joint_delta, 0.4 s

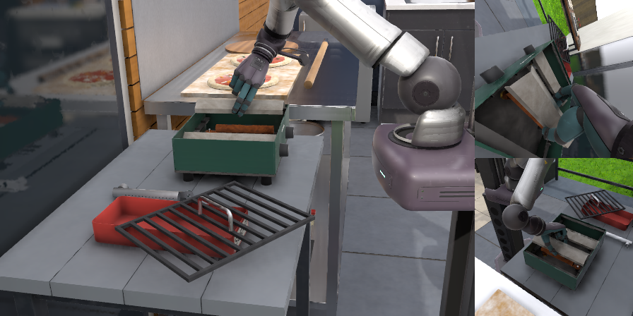R joints 22 53 -55 87 -103 -99 -2, 445 -318 950, 48 -7 -87, 14 99 0, 51, tips 15 14 124, 24 80 125, 7 80 125, -10 42 56, -22 42 51. Torso joints 660. Base. Camera 372 1033 1345, 6 -93 -37, -100 -5 -4

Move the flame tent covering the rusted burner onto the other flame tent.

R498491496497495494509485t501521497i499490499m500490498r500500500l501499501
